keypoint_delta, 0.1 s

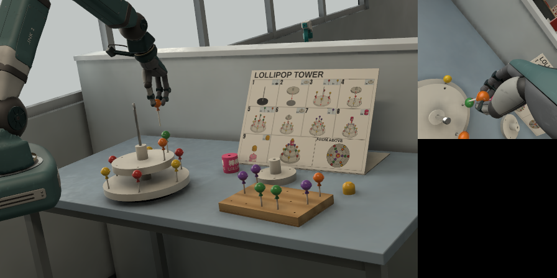R -196 346 1787, -8 98 -16, 47 18 87, 17, tips 15 31 124, 21 64 126, 4 62 125. Base. Camera 598, -3 26 97, 99 13 0

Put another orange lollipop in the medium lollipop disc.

R461520529510502512493497488t500508498i500496499m501497499 B500500500
